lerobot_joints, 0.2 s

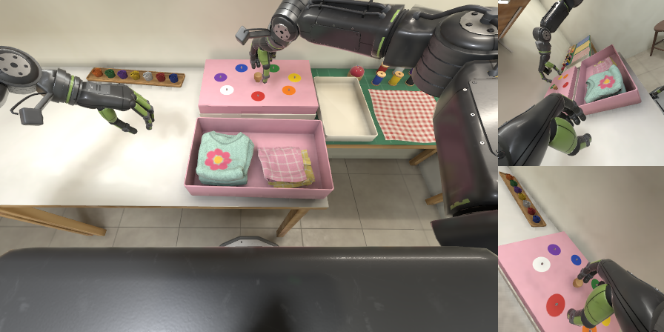R joints 95 17 -104 68 76 -49 40, 646 -36 152, 0 0 -100, 94 34 0, 58, tips 15 11 124, 24 84 125, 6 85 125, -10 40 66, -21 39 59. L joints 72 77 -77 104 122 -59 -55, 423 285 155, 0 -14 -99, -34 93 -13, 25, tips 15 -27 125, 21 -66 125, 4 -67 125, -13 -67 122, -27 -69 109. Torso joints 398. Base. Head 0 62. Camera 88 2 568, 47 0 -88, 0 -100 0
{"right_j1.pos": 94.8, "right_j2.pos": 17.3, "right_j3.pos": -104.5, "right_j4.pos": 68.4, "right_j5.pos": 75.8, "right_j6.pos": -48.5, "right_j7.pos": 40.3, "right_grip.pos": 61, "right_thumb_x.pos": 15.0, "right_thumb_y.pos": 11.0, "right_thumb_z.pos": 124.4, "right_index_x.pos": 23.6, "right_index_y.pos": 83.7, "right_index_z.pos": 125.2, "right_middle_x.pos": 6.1, "right_middle_y.pos": 84.9, "right_middle_z.pos": 125.1, "right_ring_x.pos": -10.0, "right_ring_y.pos": 39.8, "right_ring_z.pos": 65.6, "right_little_x.pos": -21.5, "right_little_y.pos": 39.5, "right_little_z.pos": 59.0, "left_j1.pos": 72.4, "left_j2.pos": 77.0, "left_j3.pos": -77.0, "left_j4.pos": 103.6, "left_j5.pos": 122.0, "left_j6.pos": -58.7, "left_j7.pos": -54.5, "left_grip.pos": 26, "left_thumb_x.pos": 15.3, "left_thumb_y.pos": -27.0, "left_thumb_z.pos": 124.7, "left_index_x.pos": 21.0, "left_index_y.pos": -66.5, "left_index_z.pos": 125.0, "left_middle_x.pos": 4.0, "left_middle_y.pos": -66.5, "left_middle_z.pos": 125.0, "left_ring_x.pos": -12.8, "left_ring_y.pos": -66.6, "left_ring_z.pos": 121.7, "left_little_x.pos": -27.1, "left_little_y.pos": -69.0, "left_little_z.pos": 108.8, "t1.pos": 398.2, "forward.pos": 0.0, "left.pos": 0.0, "turn_left.pos": 0.0, "pan.pos": -0.1, "tilt.pos": 61.9}

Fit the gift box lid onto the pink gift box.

{"right_j1.pos": 93.1, "right_j2.pos": 15.0, "right_j3.pos": -103.5, "right_j4.pos": 62.2, "right_j5.pos": 77.5, "right_j6.pos": -47.6, "right_j7.pos": 35.9, "right_grip.pos": 55, "right_thumb_x.pos": 15.0, "right_thumb_y.pos": 16.5, "right_thumb_z.pos": 124.4, "right_index_x.pos": 23.6, "right_index_y.pos": 80.4, "right_index_z.pos": 125.2, "right_middle_x.pos": 6.2, "right_middle_y.pos": 83.5, "right_middle_z.pos": 125.3, "right_ring_x.pos": -10.3, "right_ring_y.pos": 40.6, "right_ring_z.pos": 65.9, "right_little_x.pos": -21.5, "right_little_y.pos": 39.5, "right_little_z.pos": 58.5, "left_j1.pos": 72.4, "left_j2.pos": 77.1, "left_j3.pos": -77.0, "left_j4.pos": 103.6, "left_j5.pos": 122.0, "left_j6.pos": -58.7, "left_j7.pos": -54.5, "left_grip.pos": 26, "left_thumb_x.pos": 15.2, "left_thumb_y.pos": -27.0, "left_thumb_z.pos": 124.2, "left_index_x.pos": 21.1, "left_index_y.pos": -66.7, "left_index_z.pos": 125.1, "left_middle_x.pos": 4.1, "left_middle_y.pos": -67.1, "left_middle_z.pos": 125.0, "left_ring_x.pos": -12.6, "left_ring_y.pos": -67.0, "left_ring_z.pos": 121.7, "left_little_x.pos": -27.5, "left_little_y.pos": -68.3, "left_little_z.pos": 109.6, "t1.pos": 398.2, "forward.pos": -0.1, "left.pos": -0.1, "turn_left.pos": 0.0, "pan.pos": -0.1, "tilt.pos": 61.9}
